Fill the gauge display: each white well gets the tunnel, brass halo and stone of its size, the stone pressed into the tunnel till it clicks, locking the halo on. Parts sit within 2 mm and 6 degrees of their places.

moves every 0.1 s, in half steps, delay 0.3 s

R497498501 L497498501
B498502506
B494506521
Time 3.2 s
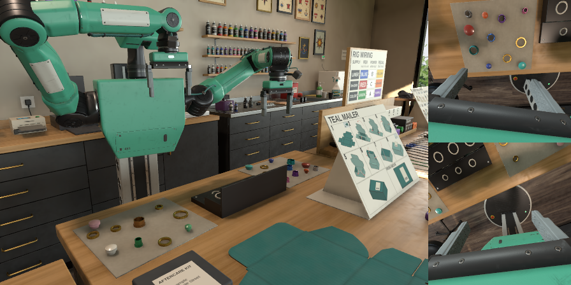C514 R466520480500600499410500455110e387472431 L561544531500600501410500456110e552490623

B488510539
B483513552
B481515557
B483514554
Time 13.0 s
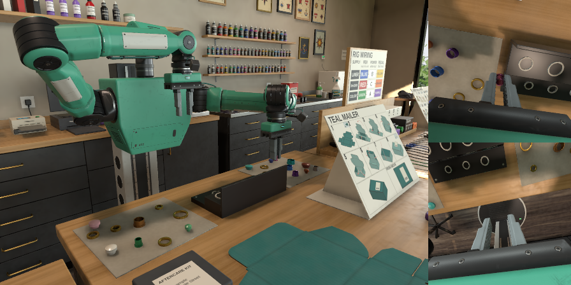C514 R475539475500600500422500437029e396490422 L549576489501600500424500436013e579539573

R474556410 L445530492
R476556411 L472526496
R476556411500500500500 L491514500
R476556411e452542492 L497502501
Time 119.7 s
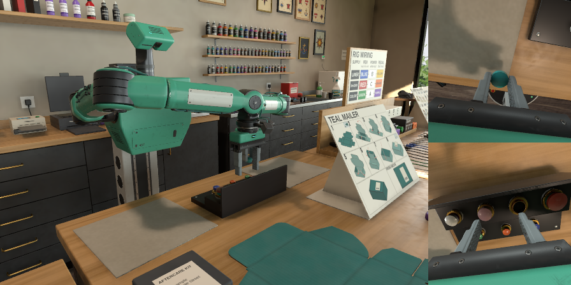C514 R519577458500600499423500436095e433512428 L532585516500600500423500436030e580542596

R403484448500500500500 L475480397e484496388
R403486448 L476482395e477492389
R402488446 L474482394
R402486446 L474480394
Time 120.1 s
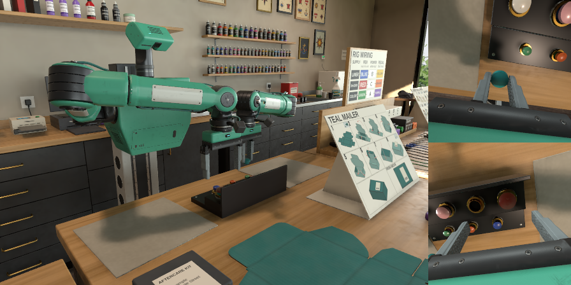C514 R501574448501600500423500436110e413509419 L528581496500600500423500436030e579540571

R402486446 L474480394
R403486448 L475484397
R403486448e400504499 L479488401
R406486447e401502505 L484498422
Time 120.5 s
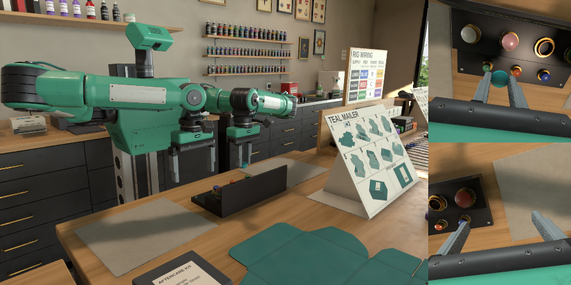C514 R481572436501600500423501436110e390510415 L523577473500600501423500436030e572538550

R406486447e401508509 L488506448
R406488450e406516512 L496508475
R412492453e413516516
R431502464
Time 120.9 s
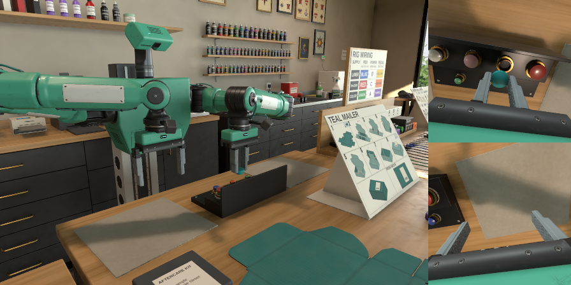C514 R458569423501600500423501436110e367511415 L519577455500600500423500436030e564537535

R453510474 L500498504
R477508487
hold
R501498503
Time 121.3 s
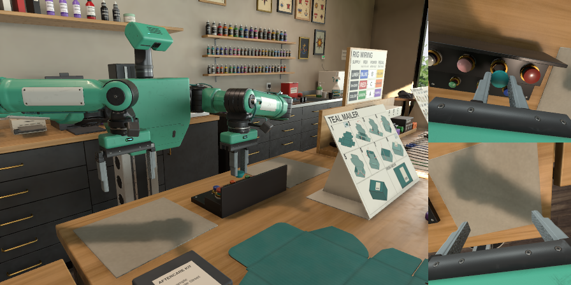C514 R446570416501600500423500436110e352514419 L519577455500600500423500436030e564537535

hold
hold
hold
R502498505 L501498503
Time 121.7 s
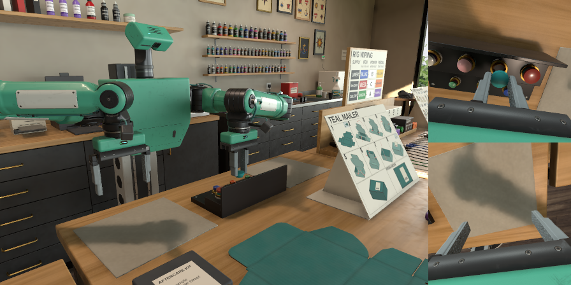C514 R445570415500600500423500436110e351515419 L519577455500600500423500436030e564537535

R503496506 L502498505
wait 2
L501498503
hold
L501504503
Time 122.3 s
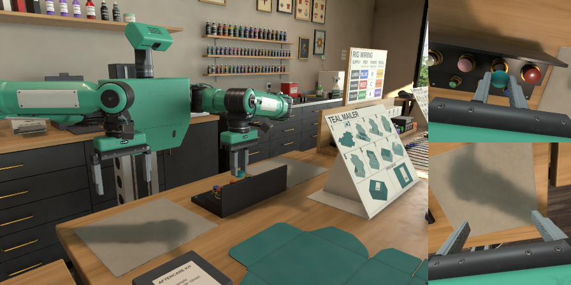C514 R445570415500600500423500436110e352515419 L519577455500600500423500436030e564537535

L501518503
L499528502
L499526502
L501520503
L501514503
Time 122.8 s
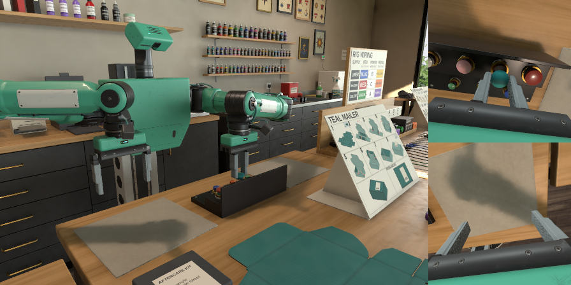C514 R445570415500600500423500436110e352515419 L519581455500600500423500436030e564539535

L501514503
L501514503
L501516503
L501516503
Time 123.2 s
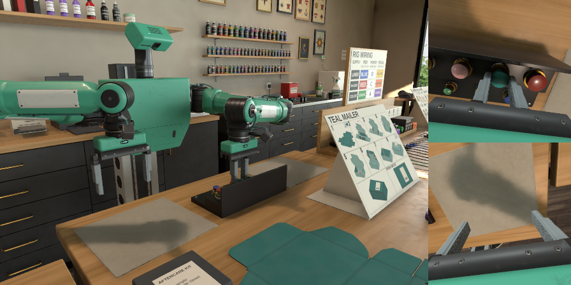C514 R445570415500600500423500436110e352515419 L519585455500600500423500436030e564541535

L501518503
R502500501 L501520503
hold
hold
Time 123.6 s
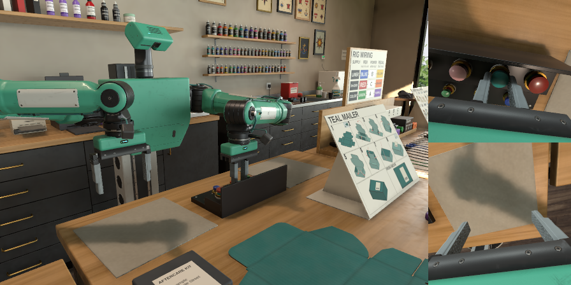C514 R445570416500600500423500436110e352515419 L519586455500600499423500436030e564542535

L501508503
L501502503502500501510
L501500503
L498498503
hold
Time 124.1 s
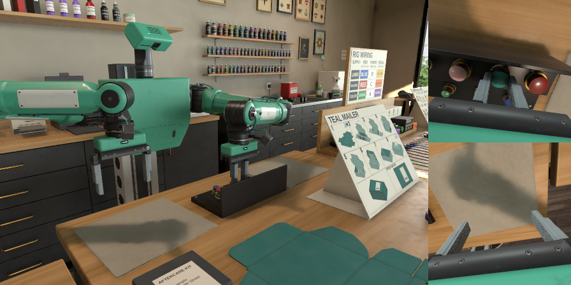C514 R445570415500600500423500436110e352515419 L519586455500600500423500436035e564542535

L499490506
L503468515e506478506
L507442529500500500540
L515430556498500499540
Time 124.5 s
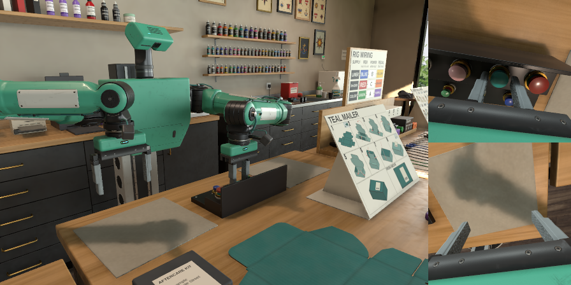C514 R445570415500600500423500436110e352515419 L519586455500600500423500436040e564542535

L518436583500500500540
L522444597500500500540e538474572
Re505498498 L521448599502500501525e536452579
L521450599e535452586
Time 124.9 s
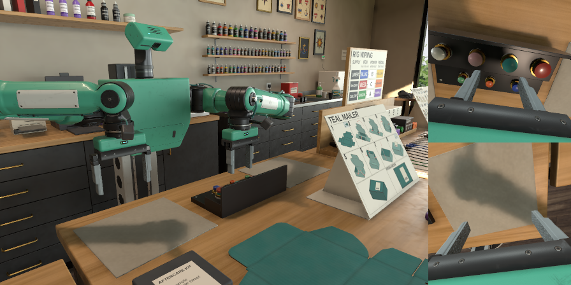C514 R445570415500600500423500436110e352515419 L522573466500600499423500436085e569536543

L521452599e528466585
L521454599
L520458596e518474583
L518474579e514468578
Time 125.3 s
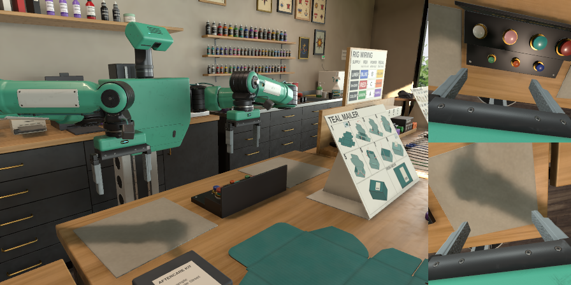C514 R445570415500600500423500436110e352514419 L526563486500600500423500436110e576527561

L512490557e507478557
L506498531
hold
hold
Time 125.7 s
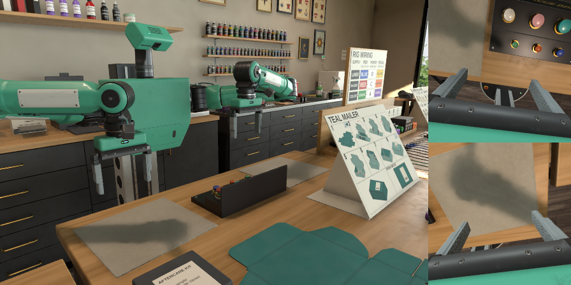C514 R445570416500600500423500436110e352514419 L529557502500600500423500436110e579522577

hold
hold
hold
hold
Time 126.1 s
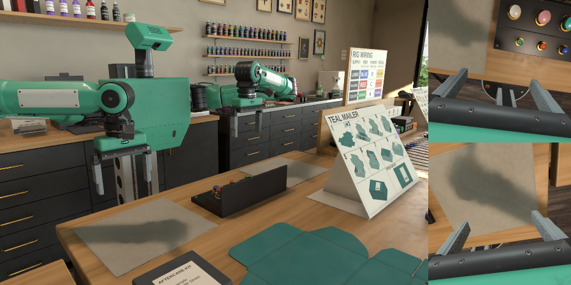C514 R445570415500600500423500436110e352514419 L530558503500600500423500436110e580522578

hold
hold
hold
hold
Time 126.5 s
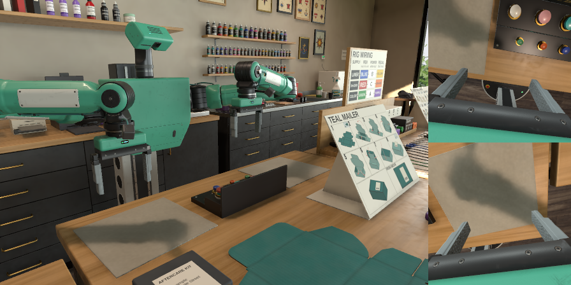C514 R445570415500600500423500436110e352514419 L530557503500600500423500436110e580522578

hold
hold
hold
hold
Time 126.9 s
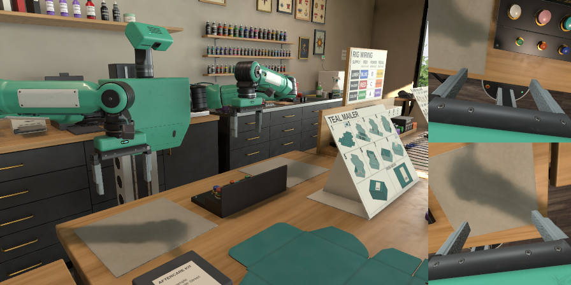C514 R445570415500600500423500436110e352514419 L530557503500600500423500436110e580522578

done
